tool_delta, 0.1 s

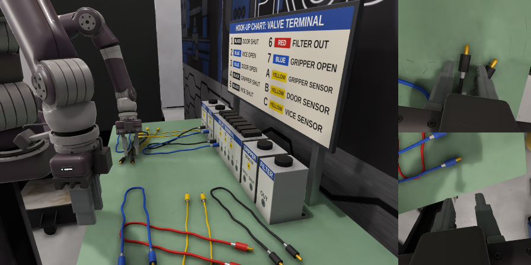R -194 284 373, 0 100 0, 7 0 -100, 30. L -262 413 891, 9 92 -38, -97 0 -25, 30. Base. Camera 448, 0 35 94, 100 1 0

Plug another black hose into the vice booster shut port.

R500500500500500500500 L496499518501501500500
